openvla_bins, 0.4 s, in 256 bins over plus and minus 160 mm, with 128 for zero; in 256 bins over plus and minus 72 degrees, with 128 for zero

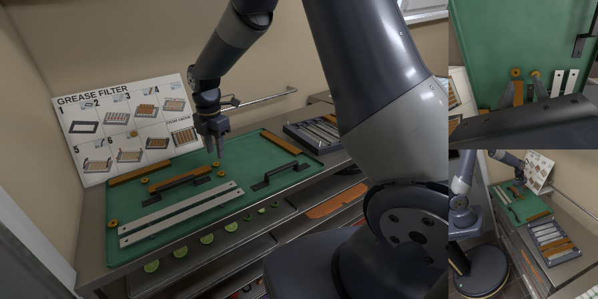R -27 6 647, 11 85 52, 69 31 -65, 39. Base. Camera 417, -10 -85 -52

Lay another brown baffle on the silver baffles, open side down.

58 149 111 131 145 139 90 128 128 128
